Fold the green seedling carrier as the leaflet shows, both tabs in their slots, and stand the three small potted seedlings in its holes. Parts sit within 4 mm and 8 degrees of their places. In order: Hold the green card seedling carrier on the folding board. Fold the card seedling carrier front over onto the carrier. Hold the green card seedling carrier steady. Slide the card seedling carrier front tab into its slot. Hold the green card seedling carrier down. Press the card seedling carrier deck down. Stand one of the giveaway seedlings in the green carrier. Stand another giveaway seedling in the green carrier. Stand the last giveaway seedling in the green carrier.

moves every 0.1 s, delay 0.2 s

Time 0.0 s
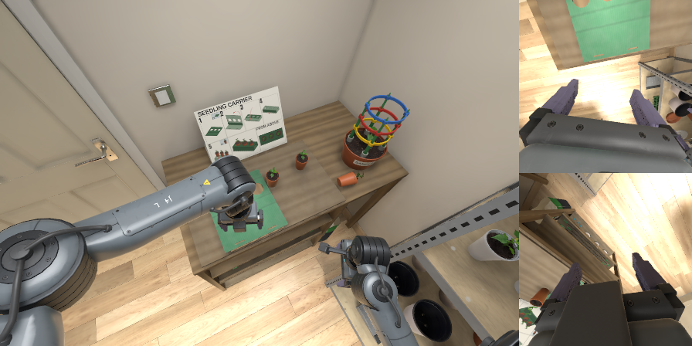C558 R565693277499600502490501401094e586645190 L488671303502600502600498506094e436574256 E475558

hold
B503501498
B510504493
B520509485
B531513478
B540516472
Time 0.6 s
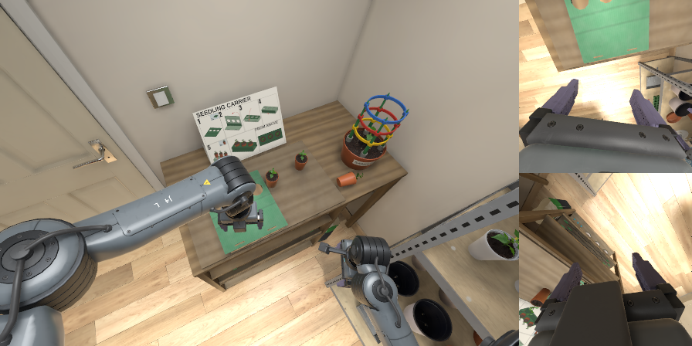C558 R562687285499600502487501401094e580639197 L486665312502600502600498504094e433568268 E475558

B547519467
B553521463
B558522460
B561523458
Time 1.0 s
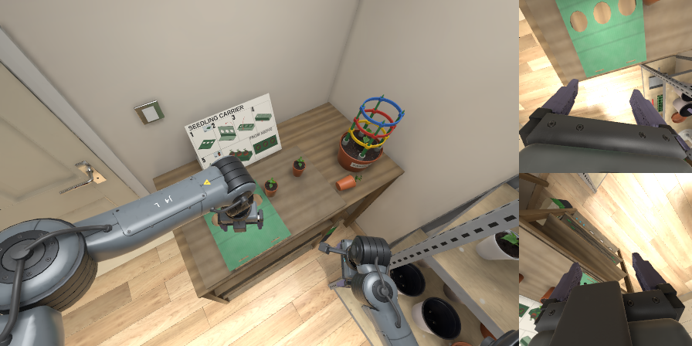C558 R564694286498600502488501401094e586646197 L487672312502600502600498505094e436575264 E475558

B561524457
B559523457
B557522460
B552520463
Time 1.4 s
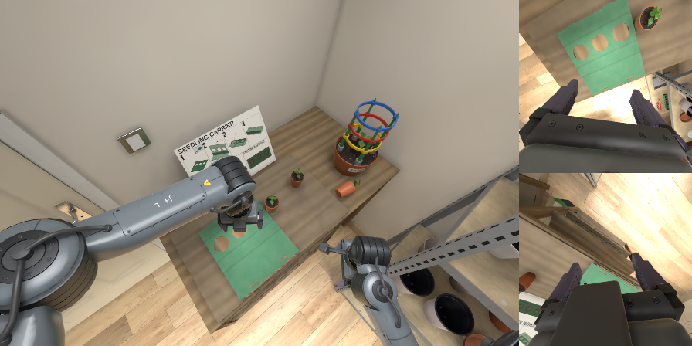C558 R563693287498600502487501401094e581645199 L487671315502600502600498504094e434573270 E475558

B546518468
B538515473
B529511479
B519508486
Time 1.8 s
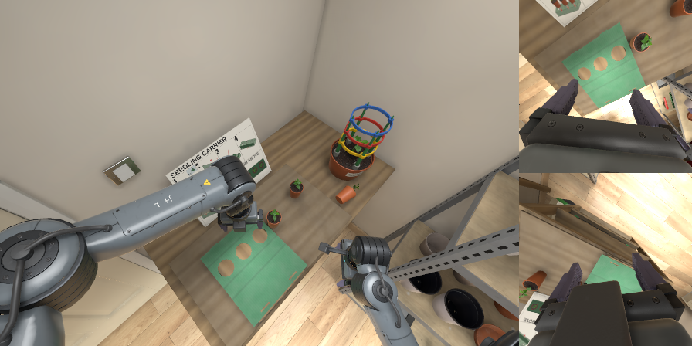C558 R560694283498600502486502401094e578646195 L485672311502600502600498503094e431575267 E475558

B509504494
hold
hold
hold
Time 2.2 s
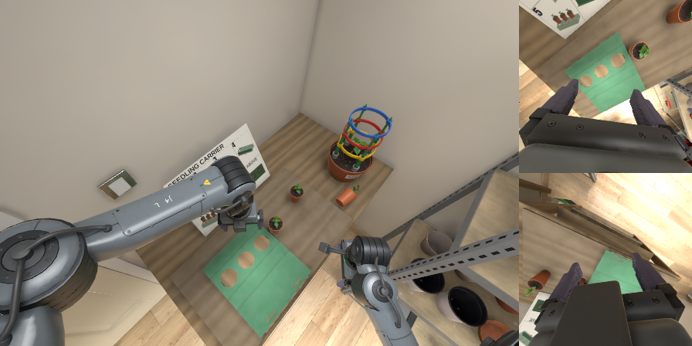C558 R563691282498600502488501401094e583643194 L486669309502600502600498505094e434571263 E475558

hold
hold
E498510
E493528
E489543
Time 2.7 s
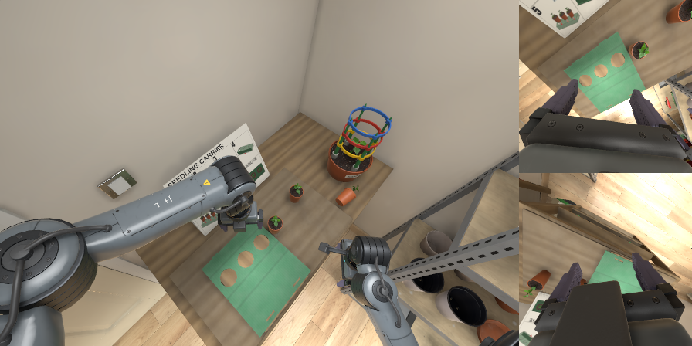C558 R563690282499600502488501401094e583643194 L487669309502600502600498505094e434571263 E475558

E489542
hold
hold
hold
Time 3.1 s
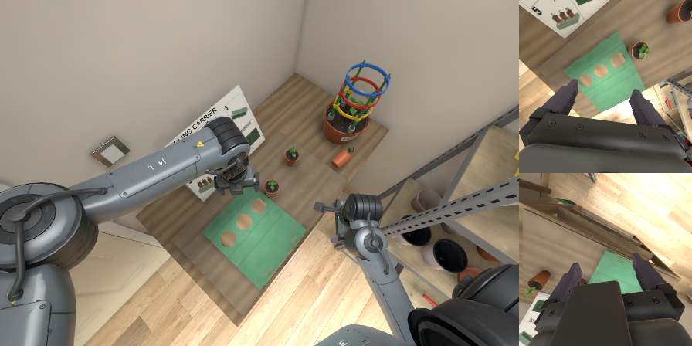C566 R563691286498600502493501400094e587643199 L486669309502600502600498509094e435571262 E473568

hold
hold
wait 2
R497502497502494500500 L498506494495494494497
R495505493504487499500 L495511488489488487493
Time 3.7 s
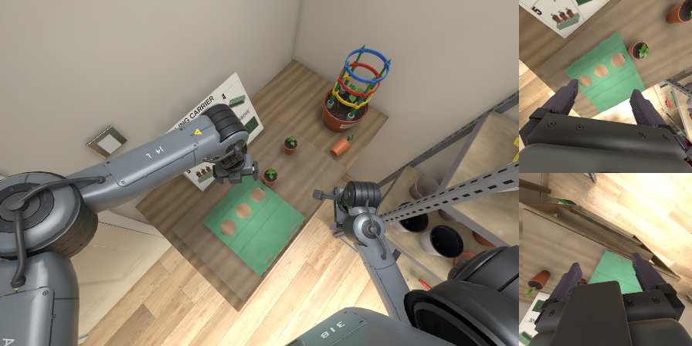C569 R561690289498600502494501400094e586642203 L484668312502600502599498510094e433571263 E472569

R492508489507482498500 L492516483483482483500
R491509489509478498500 L492517481479477482489
R490510489508476498500 L491517480477473483500
R490509490508477498500 L490516482476472486496
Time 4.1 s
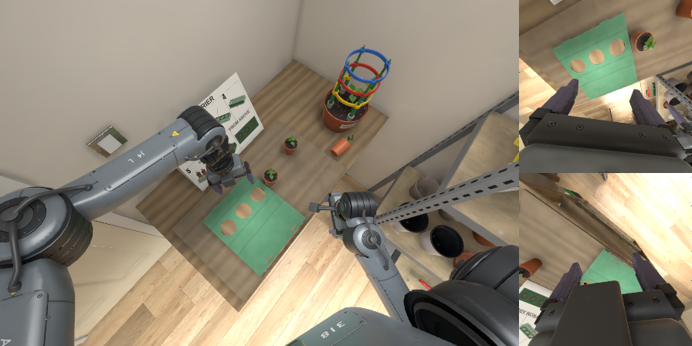C569 R558693286499599511520511403094e591637196 L481674305527595483590482539083e426581259 E472569

R490509492509477498500 L490515484476471488500e492522490
R490509492510477498500 L491515484477470490496e489521489
R489509492510477498500 L489514485477470492500e488523485
R490509493509477498500e541486525 L489514486477470492496e486523483
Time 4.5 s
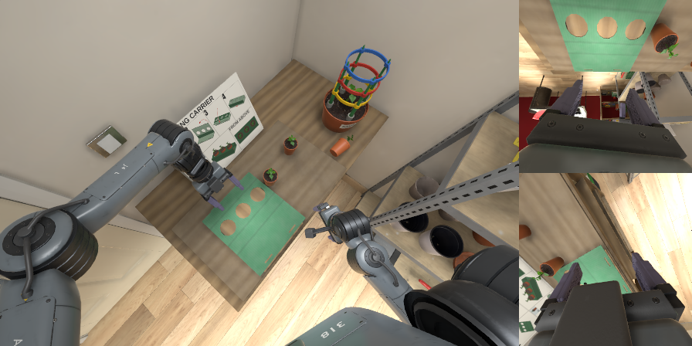C569 R554697282497597524553522418094e608629197 L476681297555578469560489579075e421592254 E472569

R489509494509477498500e527490522 L488514487477469493500e483525478
R488509493509477498500e522492521 L487514487477469494496e481528473
R490509496510477497500 L488514488478469493500
R490509497510477497500 L487514489478468493496
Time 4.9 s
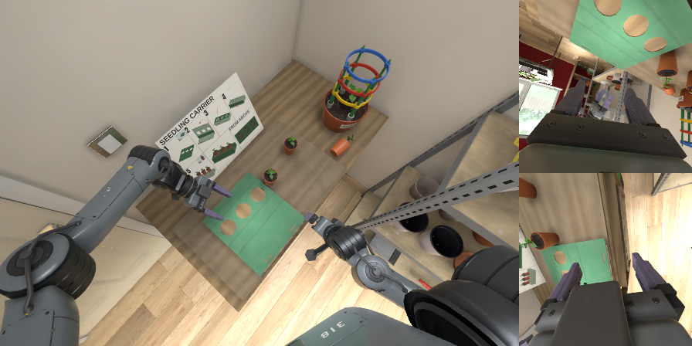C569 R549701279489593535579529446094e623624208 L471687291576561476517517597067e414603244 E472569

R489509497510477497500 L485514489479468492500
R490509498510478497500 L485515490480468492497
R490509499511478497500 L484515489480468491500
R490509499511478497500 L483514490481467490496
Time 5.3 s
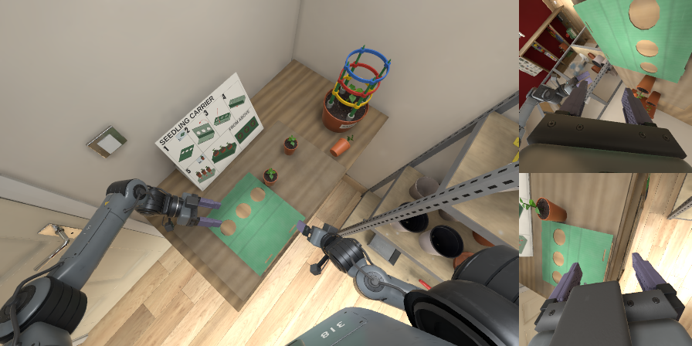C569 R545705277480588544593531481094e627623214 L465693287588547499475548584060e405617225 E472569

R491510499511478497500 L482515490482467489500
R491510501511478496500 L481515489483466487496
R491509502511478496500 L481515489485466486500
R491509502511478496500 L480516489486467485496
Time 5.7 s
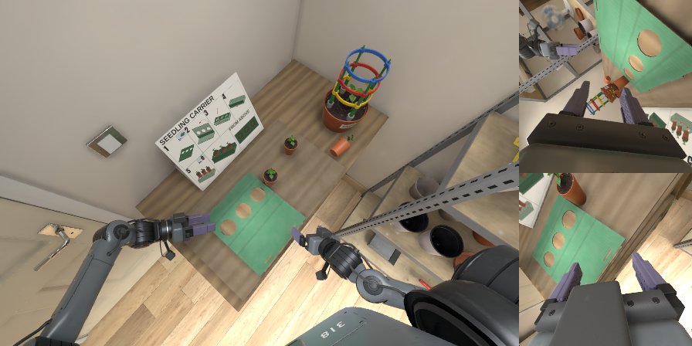C569 R540710278468581550595526519094e630623220 L458700282587536533452574547052e403629198 E472569

R492510504511478496500 L480515489488467483500
R492510504511478496500 L479515489489466482497
R493509504511479497500 L478515488491468482500
R494509505510481497500 L479514488493470482500
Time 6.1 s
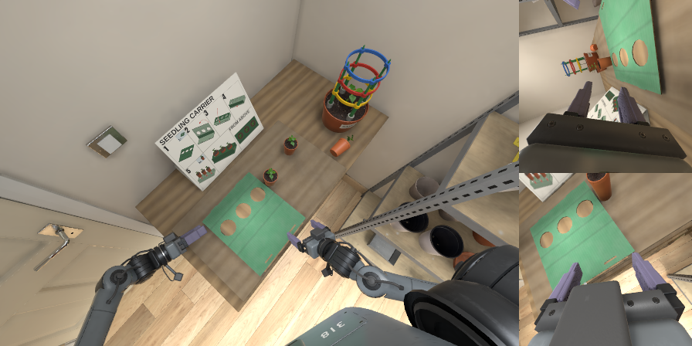C569 R536714279456575550584514553094e631623228 L448707277569527567459591506045e412637173 E472569

R495508505508484497500 L483511490495475484500
R496506504507488498500 L487509491497481488497
R498503503504492499500 L492505496499488492500
R499501502502496499500 L497503498500494496500
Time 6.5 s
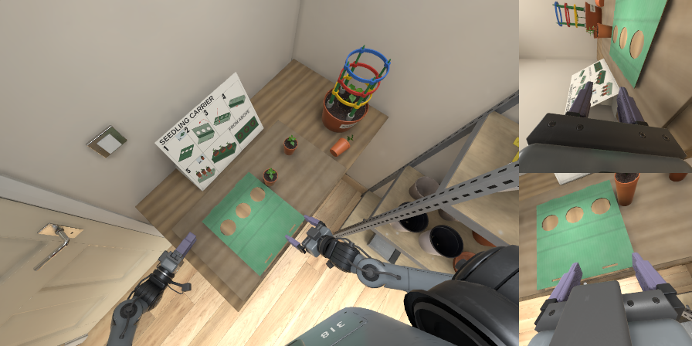C569 R534717281447570548568502573094e631624234 L440712272545520587483598487042e425642159 E472569

R500501501501498499500 L499501500500497498500
hold
hold
hold
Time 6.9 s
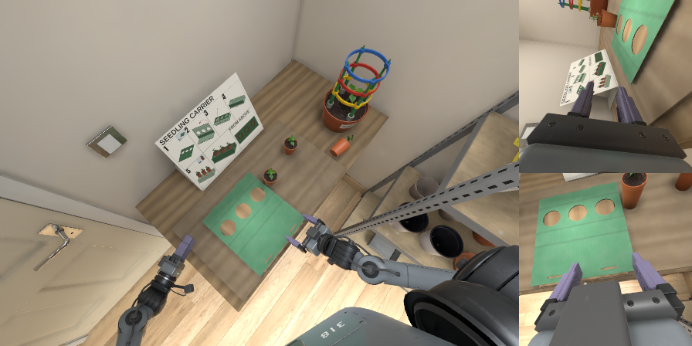C569 R534718281445570547565500576094e631624235 L438713271540519590488598485042e428642158 E472569

hold
hold
R493518512 L507505506
R488535522500501501500 L512510511501501501500
R488531520 L509510512
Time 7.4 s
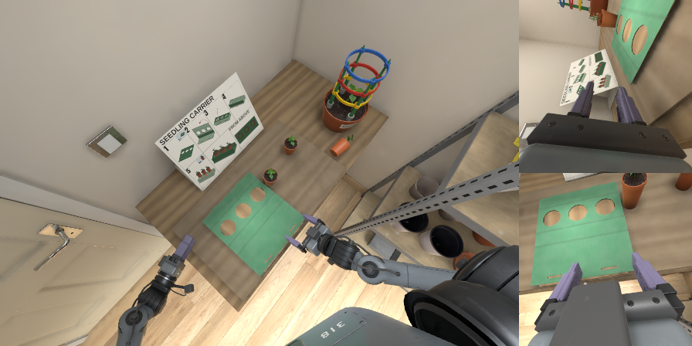C569 R534719281445570547565500576094e629626236 L439713272540519590488598485042e429643159 E472569

R494521508 L504509508
R498514501499500500500 L504509505
R500508501497500502500 L503508506
R501502501494500505500e504497510 L502507506
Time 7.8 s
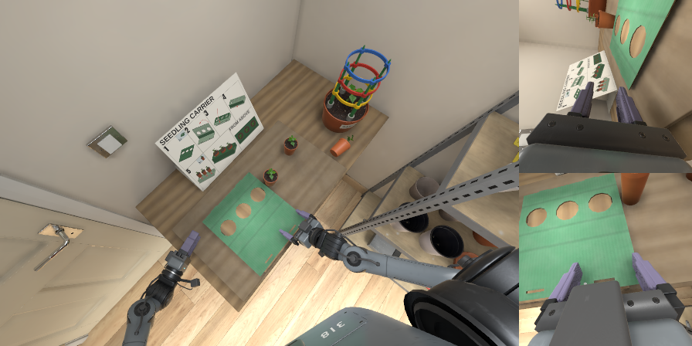C569 R530731288445569547566501575094e622633237 L443717276541518589487598486042e430645165 E472569

R502500500492500506500 L502506505
R502500499491500507500 L502505502
R501500498491500507500 L500503501
R501501498494499504500
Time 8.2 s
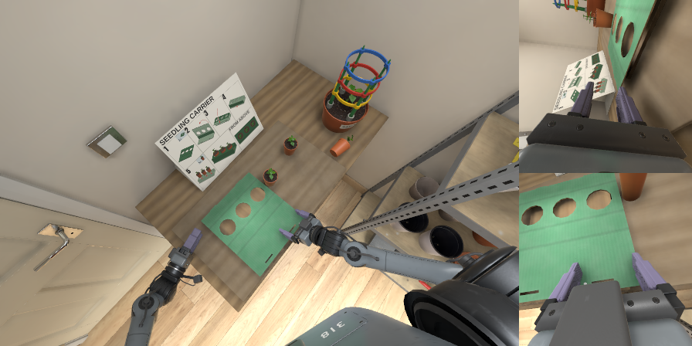C569 R530731289440568542565512575094e624632241 L444720278541518589487598486042e430646169 E472569

R500502498496499502500 L500500500
hold
hold
hold
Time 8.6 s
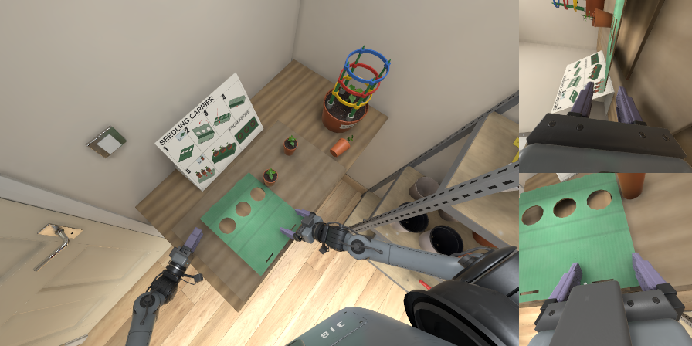C569 R530731289436567537564520574094e625631242 L444721279541518589487598486042e430646169 E472569

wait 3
L500500498
hold
hold
L499500500
hold
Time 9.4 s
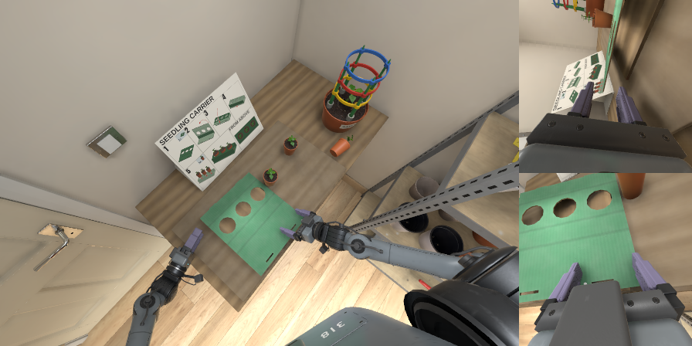C569 R530731289436567537564520574094e625631242 L444721278541518589487598486042e431646169 E472569

L503502507
L509505521499499500500
L513506531
L513506530
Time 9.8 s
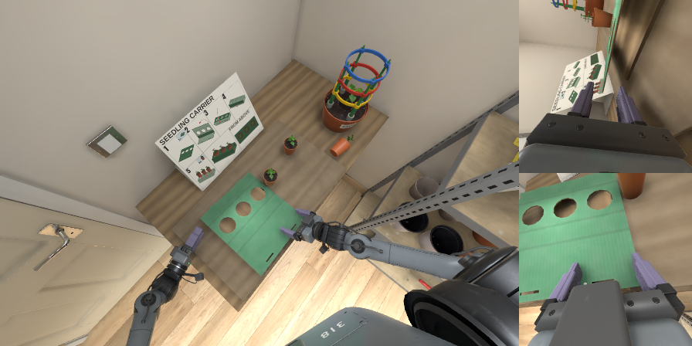C569 R530731289436567537564520574094e625631242 L445722283541518590487598486042e432647173 E472569

L510505523
L507504515
L504502508
hold
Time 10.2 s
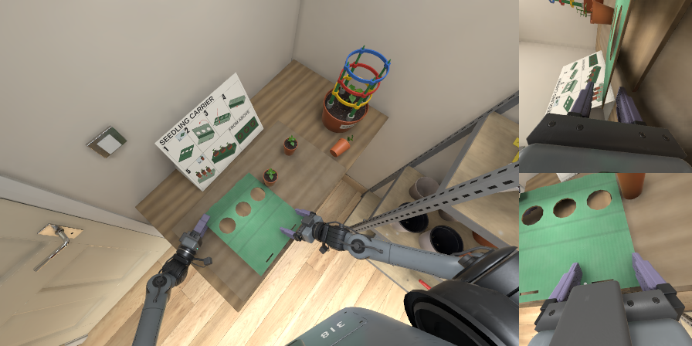C569 R530731289436567537564520574094e625631242 L450724293540519590487598486042e435649184 E472569

hold
L499500499500500500460
L499500499500500500460
L500500500500500500460
L500500500500500500462
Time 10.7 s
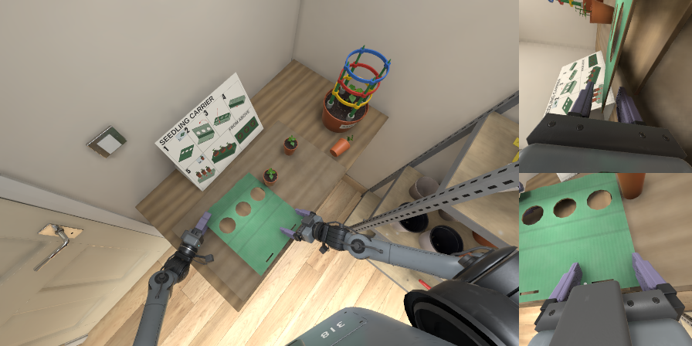C569 R530731289436567537564520574094e625631242 L451724294540519590487598485042e435649185 E472569

hold
hold
hold
hold
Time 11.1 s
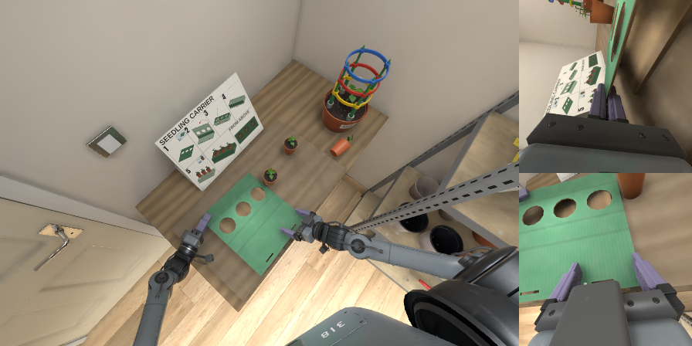C569 R530731289436567537564520574094e625631242 L451724294540519590487598485007e435649185 E472569

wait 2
R499501496 L498500498
R498500494 L497499496
R497500494499500500500 L496495495503501503500
R495502494500500499500 L496490496507503506500
R495504495501500499500 L498487497510504509500
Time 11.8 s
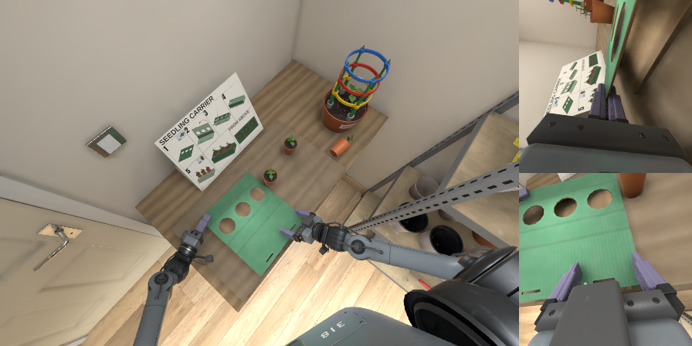C569 R530730288436568537564520574094e625631242 L450723293540518590486598487007e435649183 E472569

R497506495501500499500 L499485497512504511500
R498507495500500499500 L500484497513504512500
R498508495500500498500 L501484497513504513500
R499509495501500497500 L501484495514503513500
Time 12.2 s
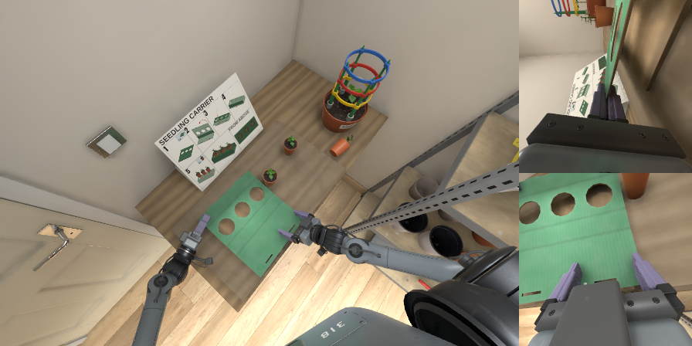C569 R528731288437567540565516575094e623632240 L451717293542508590471596505007e433648181 E472569

R500510494501500497500 L502485493514503512500
R500510494501500496500 L503485492515503511500
R499511494501500495500 L503486491515503511500
R499511494502500496500 L504486489515503512500
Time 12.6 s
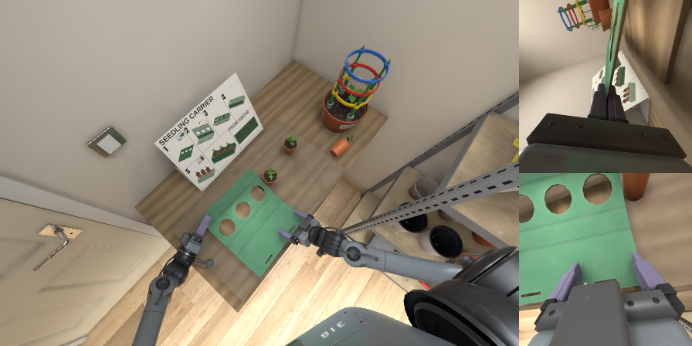C569 R528731288440567543566510575094e622633238 L454711291544496590456586526007e432648180 E472569

R501511494502499496500 L505486488515502512500
R501511494501499495500 L506487487515502512500
R500511495502500496500 L507487486515502512500
R500511496502500498500 L508486485515501513500
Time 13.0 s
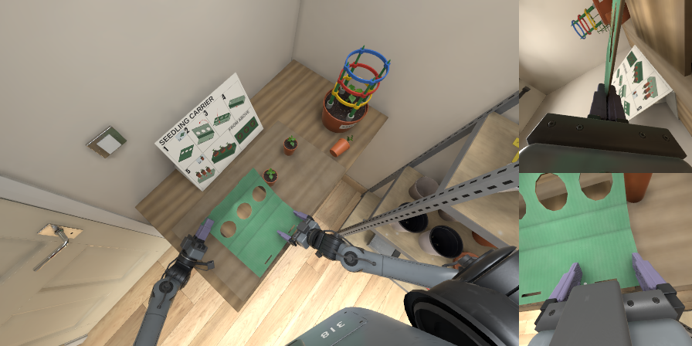C569 R528732287443568547565502576094e621634237 L457706286548484586444570544007e430647179 E472569

R502510495502500499500 L510486484514501514500
R503510496502500500500 L511485485513501514500
R502510496502500500500 L513485484513500514500
R503510496502500500500 L515485483513500514500
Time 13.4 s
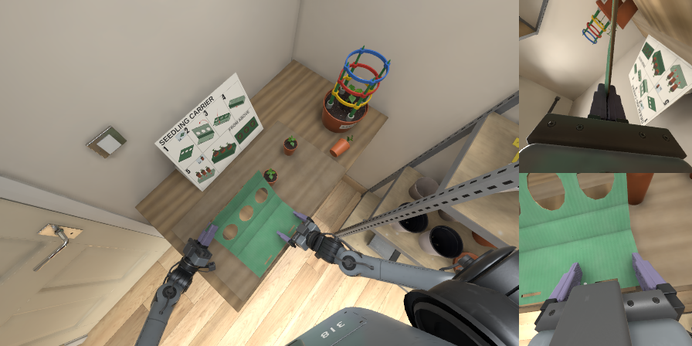C569 R527732287442564551566500575094e619635235 L462700280553476582433548557007e428646175 E472569

R503510496502500500500 L516486482513500514500
R503510496502500499500 L516488482513500514500
R503510495502500499500 L516491481513500514500e488493493
R503510495502500499500 L517493481513500514500
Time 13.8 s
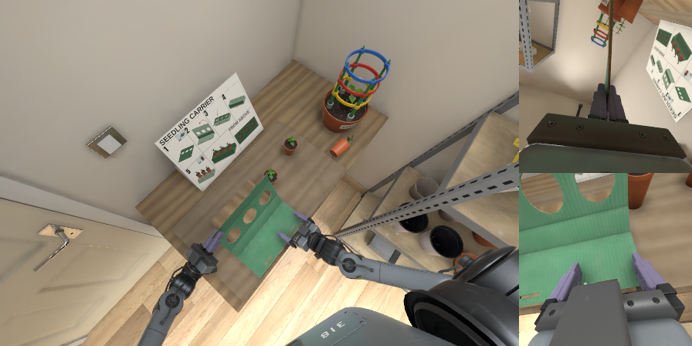C569 R527732287439558554566500575094e619636234 L470694274558474577426522563007e425644169 E472569

R503510495502500499500 L517495481513501514500
R503510495502499499500 L517498480513501514500
R504510496502499499500 L517500480513500514500
R504510496501500499500 L517502480512500514500
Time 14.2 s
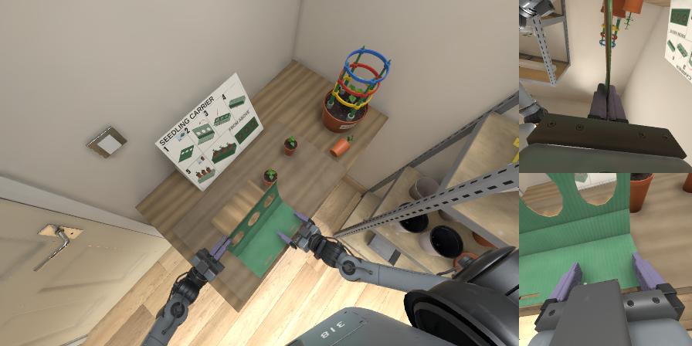C569 R527732287436553556566500575094e618636233 L477691268564473572424494565007e420641168 E472569

R503510495501500499500 L517504480512501514500
R503510495502500499500 L517507480512501514500
R504510495502500499500 L517509480512501514500
R504510495501500499500 L516510480512501514500
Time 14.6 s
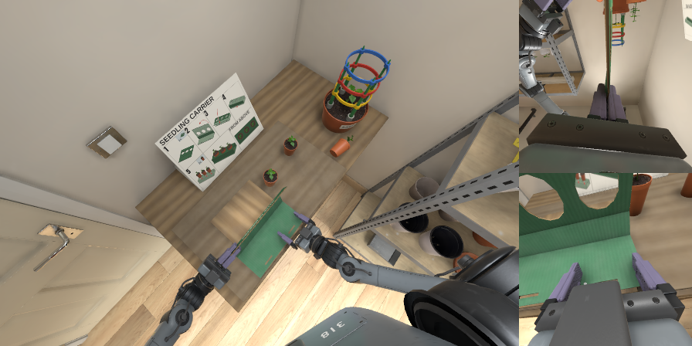C569 R528732287434548558566500575094e616637232 L485691261569474567428467561007e418640168 E472569

R503510495501500499500 L515511480512501514500
R502510495502500499500 L515512480512501514500
R503510495501500499500 L514514481512501514500
R503510495501500498500 L513515482512501514500
